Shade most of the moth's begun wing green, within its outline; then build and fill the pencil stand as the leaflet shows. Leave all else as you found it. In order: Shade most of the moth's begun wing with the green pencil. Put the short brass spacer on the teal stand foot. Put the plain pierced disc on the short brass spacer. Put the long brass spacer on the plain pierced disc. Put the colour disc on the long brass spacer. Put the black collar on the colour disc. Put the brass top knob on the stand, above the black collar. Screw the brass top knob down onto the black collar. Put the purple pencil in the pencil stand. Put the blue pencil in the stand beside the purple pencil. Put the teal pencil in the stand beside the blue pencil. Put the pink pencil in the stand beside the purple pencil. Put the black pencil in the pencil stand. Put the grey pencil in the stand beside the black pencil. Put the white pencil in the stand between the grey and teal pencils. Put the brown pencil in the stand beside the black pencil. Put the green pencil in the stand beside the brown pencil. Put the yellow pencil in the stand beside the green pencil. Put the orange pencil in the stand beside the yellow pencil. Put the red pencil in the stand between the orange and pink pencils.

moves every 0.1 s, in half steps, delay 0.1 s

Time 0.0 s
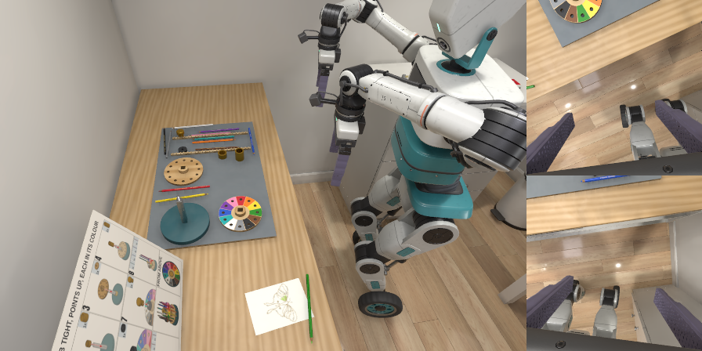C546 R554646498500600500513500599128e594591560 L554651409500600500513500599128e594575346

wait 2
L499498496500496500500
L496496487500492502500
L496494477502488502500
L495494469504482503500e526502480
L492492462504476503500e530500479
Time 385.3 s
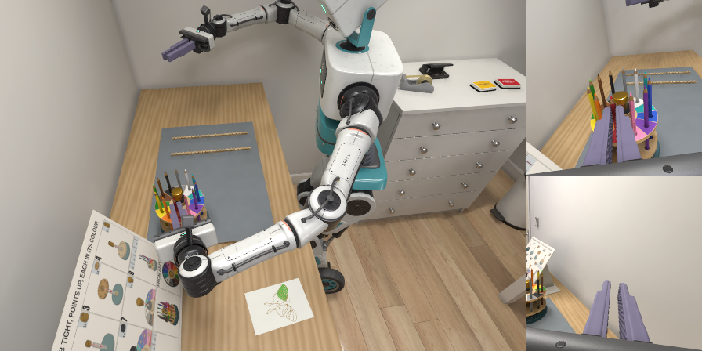C546 R420616503442510419419500559013e524606596 L446660379462531587591500540007e537633357

hold
hold
hold
hold
hold
hold
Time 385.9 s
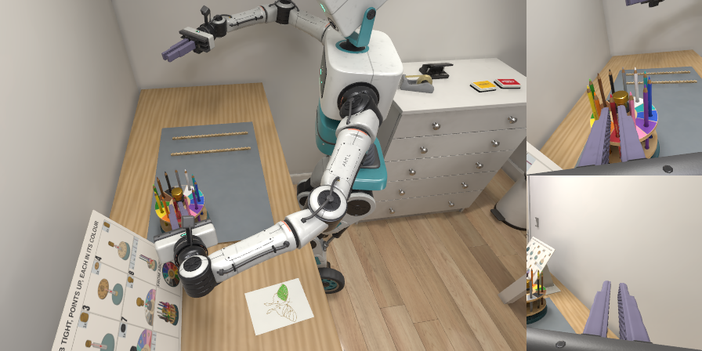C546 R420616503442510419419500559013e524606596 L446660379462531587591500540013e537633357

hold
hold
R501496508500500500527 L501498494
R499488516 L504494488
R499478532 L509484481
R498470546 L512472474
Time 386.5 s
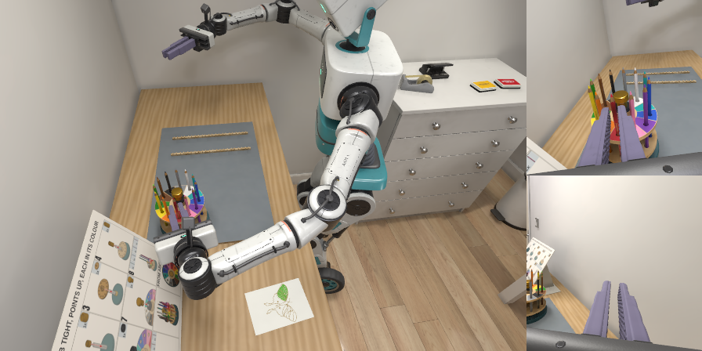C546 R420614506442510419419500559013e525605597 L446659377462531587592500540013e537633357

R497468552 L515450468
R498468548 L513432470
R498476536 L510416479
R498484522 L506408489500502500527
R500494510 L503412494
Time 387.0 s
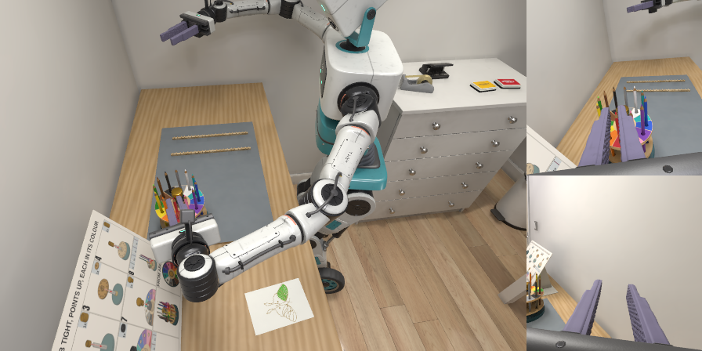C546 R420607517442510419419500559040e529601600 L449644370461531587591500541013e535627357

L500426500500500500500
L500448502
L500468500
L500486500
hold
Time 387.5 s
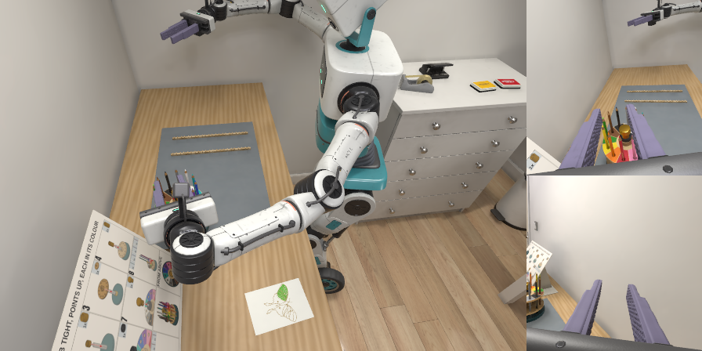C546 R420606518442510419419500559040e529601600 L450626369462532587592500540040e532621358

L500500500
hold
hold
hold
hold
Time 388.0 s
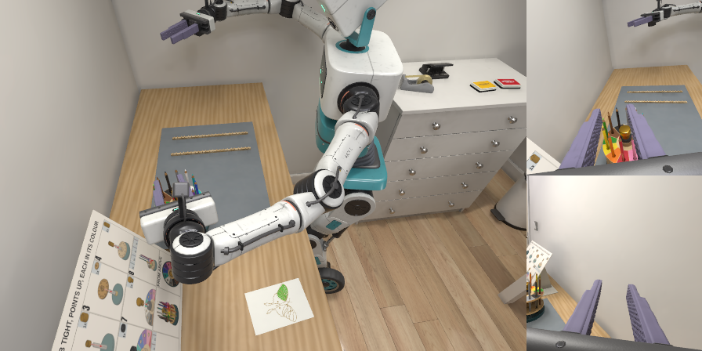C546 R420606518442510419419500559040e529601600 L450626369462531587592500540040e532621358

hold
hold
hold
hold
hold
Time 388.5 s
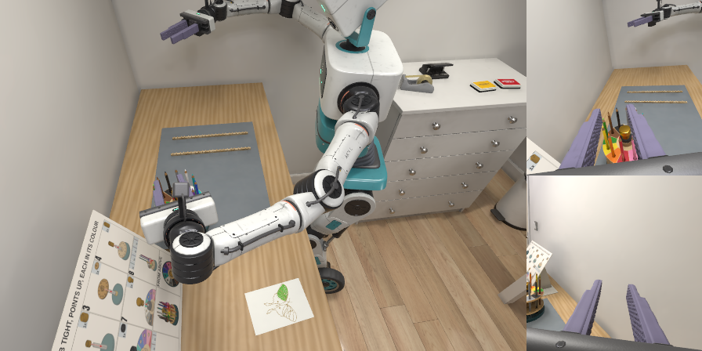C546 R420606518442510419419500559040e529601600 L450626369462531587592500540040e532621358

done
